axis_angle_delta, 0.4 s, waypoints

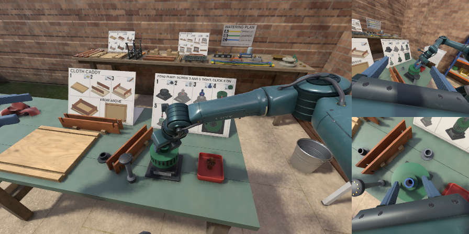R 505 -48 930, 41 16 -90, 38 -92 1, 60. L 504 316 1142, 28 -96 -7, -96 -29 2, 110. Base. Camera 115 -16 1343, 80 -15 -59, -19 -98 0

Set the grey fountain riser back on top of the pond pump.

right position: 0.0 0.0 1.5; rotation: 0.00 0.40 -0.92 0.4; gripper: 6.0
left position: 0.0 0.0 -0.1
base: -0.1 0.0 0.0
